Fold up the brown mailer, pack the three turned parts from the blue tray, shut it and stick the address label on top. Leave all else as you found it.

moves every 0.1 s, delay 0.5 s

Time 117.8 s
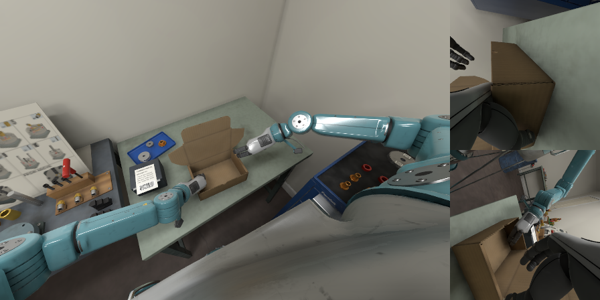C552 R520617346460584535420486442054t515512625i521581625m504581625e610562305 L467651325468574559413502450004t510464623i521446623m504444623e405587250 E474552

R486487521490488498500t500494500i500506500m500506500
R487503510494493498500
R488518500
R490526495
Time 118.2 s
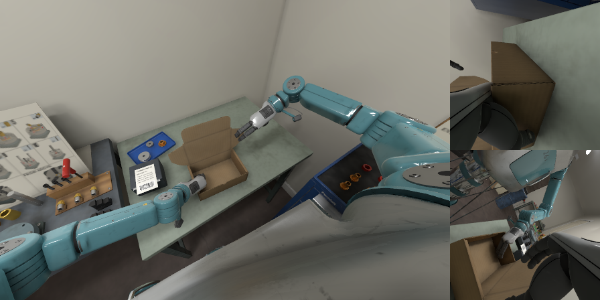C552 R520605357453588505438471427065t515507624i521587625m504587625e591568319 L467651325468574558414502450004t510464623i521446623m504444623e405587250 E474552

R490526496
R489526496500500500500
R490524495500503499500
R493516494499514497500
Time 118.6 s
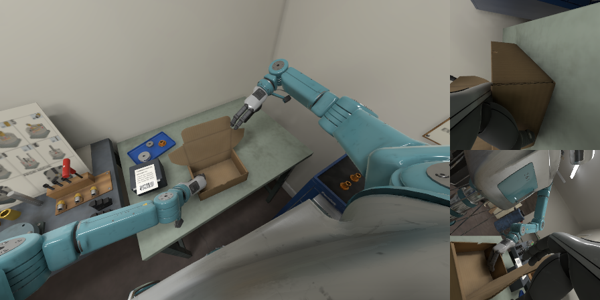C552 R515602362455588488448463423077t515501625i521593625m504593625e576567326 L467651325468574559413502450004t510463623i521446623m504444623e405587250 E474552

R497508492498525495500e542505481
R498505489498530493500
R496506485497531491500
R491508483497531492500t501500500
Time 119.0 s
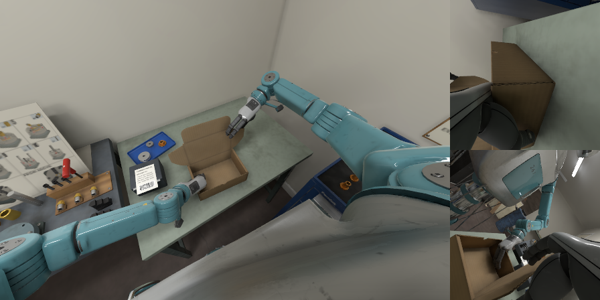C552 R510612360455588488448463423078t515501624i521593625m504593625e573572325 L467651325468574558413502450004t510464623i521446623m504444623e405587250 E474552

R487510481499529493500m499500500
R481510480501522495500
R476509480502514496500t501501500
R472509483506504495500t502502500
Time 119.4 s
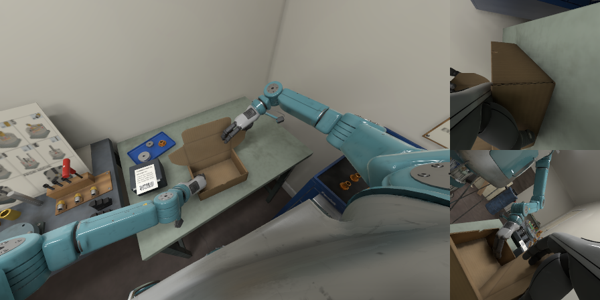C552 R508617355463593502419469451079t514500624i521593625m505594625e590573317 L467651325468574559414502450004t510464623i521446623m504444623e404587250 E474552

R470508487510494495500
R470507492513484495500t502504501
R473506497514476496500
R478505503513472498500t500505501
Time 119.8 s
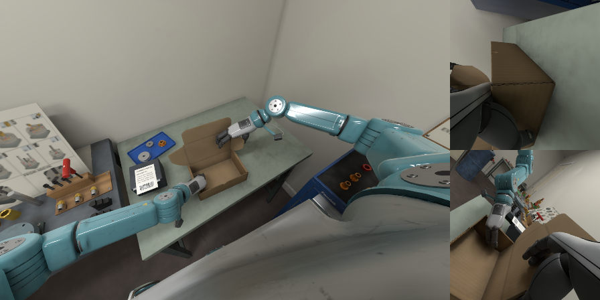C552 R502620347474596513405477479080t514499624i521593625m504593625e597571313 L467651325468574558414502450004t510464623i521446623m504444623e404587250 E474552

R484505506510473501500
R491503505506483502500t499504500
R496501503502493501500t497504500
Rt496502500
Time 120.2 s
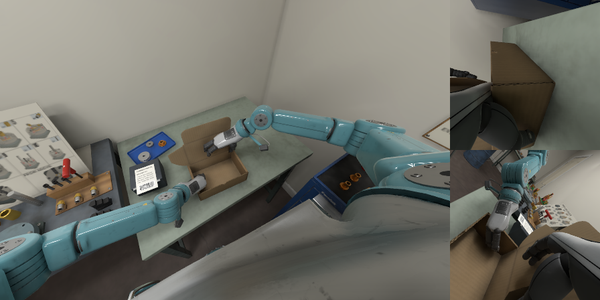C552 R492623344478595524408488463081t516498624i521593625m504593625e588575318 L467651325468574559413502450004t510464623i521446623m504444623e404587250 E474552

R502500502498503500500t495500500
R509497499494514500500e515493497
R517495497490524499500t495498500
R523493498487526500500t496497500
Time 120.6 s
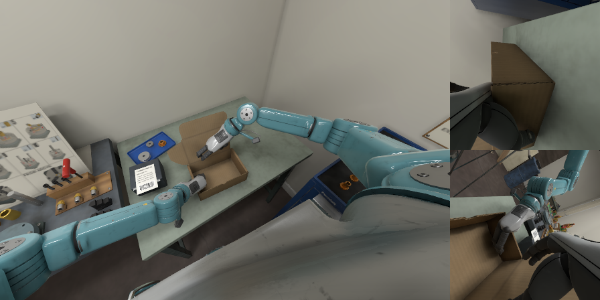C552 R486624345469591527423494436076t519502625i521593625m504593625e581576320 L467651325468574558414502450004t510464623i521446623m504444623e405587250 E474552

R526493501487522501500t497497499
R531494506487513501500
R531494509488506502500t501499500
R520497507493502502500t502499500
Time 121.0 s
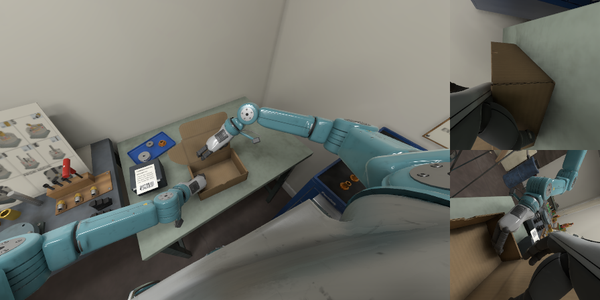C552 R489623344473593526416491446075t516504625i521593625m504593625e587574319 L467651325468574558414502450004t510464623i521446623m504444623e405587250 E474552

R507499503
Rt502500500
hold
hold
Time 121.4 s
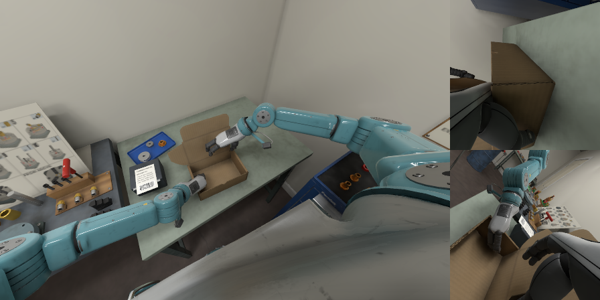C552 R500620344478596515406482472078t512501624i521593625m504593625e597569314 L467651325468574558414502450004t510464623i521446623m504444623e405587250 E474552

hold
hold
hold
Le504514488
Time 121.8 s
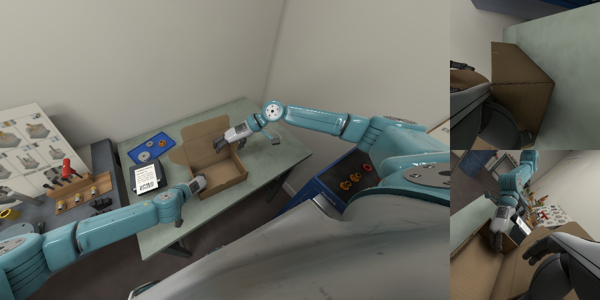C552 R504619345476596512406480474079t515500624i521593625m504593625e598569314 L467651325468574558414502450004t510464623i521446623m504444623e405587250 E474552

Le507522479
Le509525476
Le511525476
Le513524477
Le514521479
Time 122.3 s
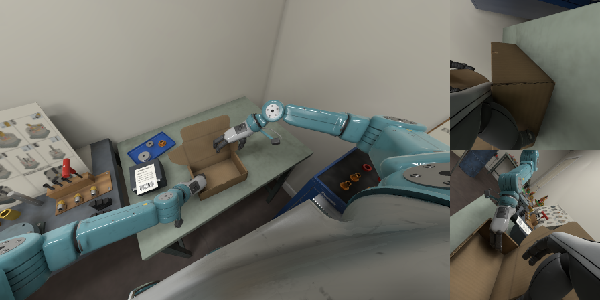C552 R504619345476596512406480474079t515500624i521593625m504593625e598569314 L467651325468574558414502450004t510464623i521446623m504444623e405588249 E474552

hold
hold
hold
R512498483
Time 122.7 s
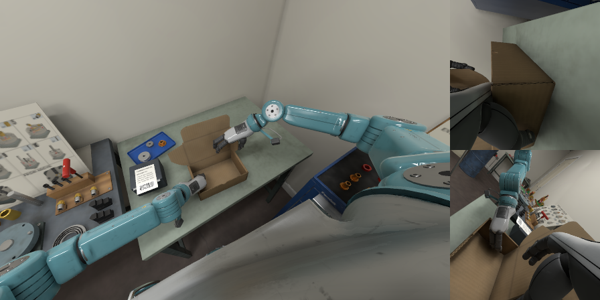C552 R504619345476596512406480474079t515500624i521593625m504593625e598569314 L467651325468575558414502450004t510464623i521446623m504444623e408597240 E474552

R524496466t500503500i500497500m500497500
R528500464503499500500t500507500i500496500m500498500
R523507474507499500500t500502500i500498500m500498500
R516512486511498500500t500501500
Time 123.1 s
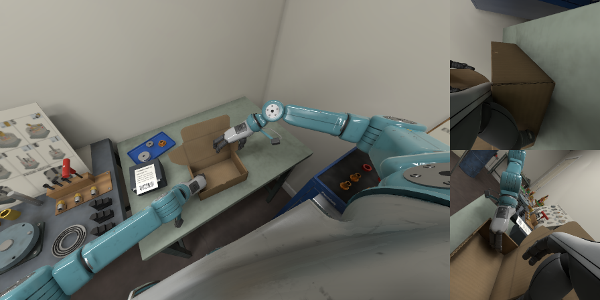C552 R504619345476596512406480474079t515500624i521593625m504593625e598569314 L467651325468574558414502450004t510464623i521446623m504444623e410599237 E474552

R511512493513498500500t500507500i500495500m500496500
R508511497514498500500t500502500i500498500m500498500
R506510498514498500500t500505500i500493500m500493500
R504510500513498501500t500504500m500495500
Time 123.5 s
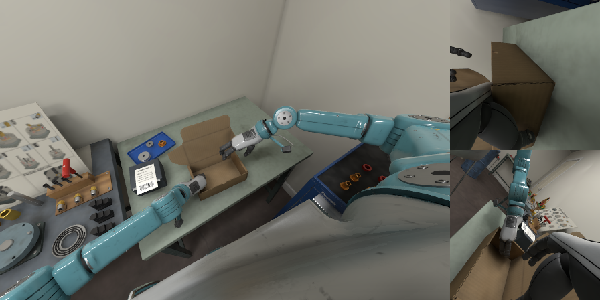C552 R512619334476596515406481473072t515504624i521590625m504591625e610561306 L467651325468574558414502450004t510464623i521446623m504444623e410599238 E474552

R504510502513499500500t500507500i500493500m500493500
R503511503513499500500t500504500i500495500m500495500
R502512504513498500500t500506500i500493500m500493500
R501515506513498500500t500509500m500490500
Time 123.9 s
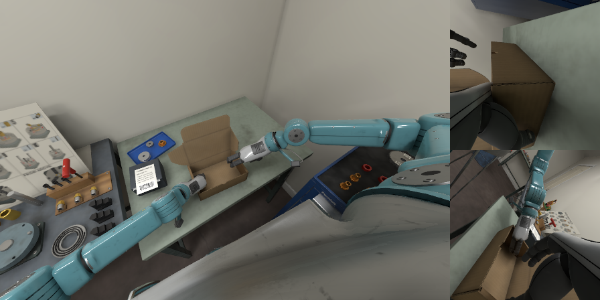C552 R517623331476591532406487467066t515508624i521587625m504589625e614557302 L467651325468574558414502450004t510464623i521446623m504444623e410599237 E474552

R500518509512498500500t500511500i500493500m500493500
R496525515509499500500t500509500i500495500m500495500
R492529522506500500500t500503500i500495500m500495500
R491527521503500500500t500503500i500495500m500495500
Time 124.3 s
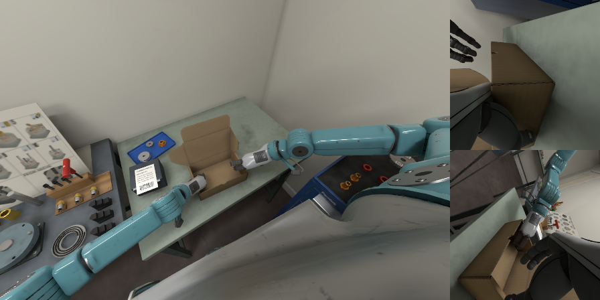C552 R519627332474584549407493463052t515513624i521580625m504581625e615559300 L467651325468574558414502450004t510464623i521446623m504444623e410599237 E474552

R492521518t500504500i500495500m500495500
R493518516i500495500m500495500
R493518516t500504500i500495500m500495500
R493518516t499505500i500495500m500495500
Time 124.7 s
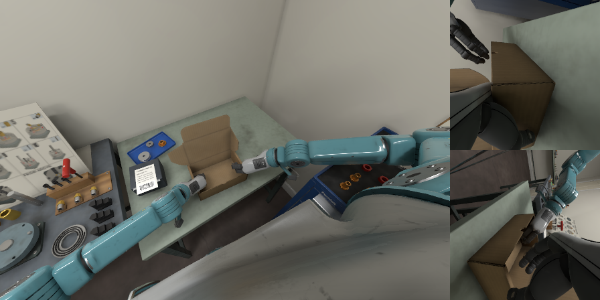C552 R518636337473575560408498461034t516524624i521572625m504572625e612567300 L467651325468574558414502450004t510464623i521446623m504444623e410599238 E474552

R494518514i500494500m500495500
R496513509t500505500i500494500m500495500
R499509504t500505500i500494500m500495500
R500506501t500501500i500497500m500498500
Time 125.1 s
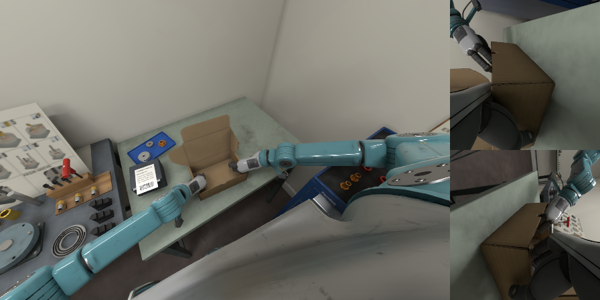C552 R514644344473574561408499461024t516527625i521566626m504566625e606572305 L467651325468574558414502450004t510464623i521446623m504444623e410599237 E474552

R500507500t501508497i500495498m500499499 Lt506483494i499507497m500503499
R500509500t502518493i499490495m500496497 Lt502494499i500502499m500501500
R501511500t503527489i499485493m500494496 Lt500501500i500499500m500499500
Rt503525490 L499506501t500501500
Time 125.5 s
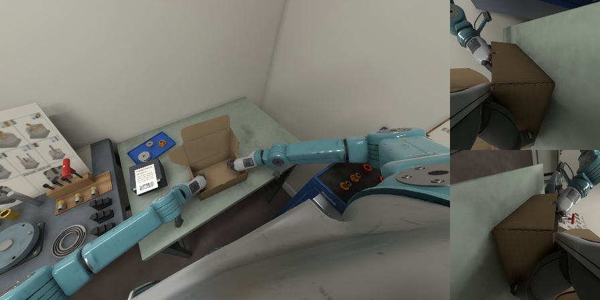C552 R512650349473574561408499461012t515532625i521559626m504560625e601573308 L467651325468574558414502450004t510464623i521446623m504444623e410599237 E474552

Rm500496499 L499503501t501501500i500498501m500498500
L500500501t501502500i500497501m500497500
L501496499501500500500i500497500
L504485493t502509500i500489500m500491501
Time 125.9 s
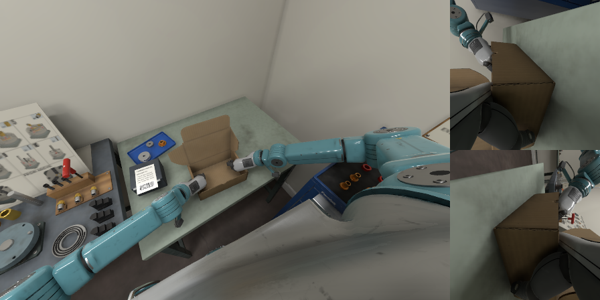C552 R512651349472574562408498461006t514534624i520554623m504556623e600573309 L467651325468575558414502450005t510465623i521445623m504443623e410599238 E474552

L508472487t503503501i500494501m500497501
L510466483t503507501i500490501m500492501
L509465482t503503501i500496501m500496501
L509465483t502508500i500491500m500491500
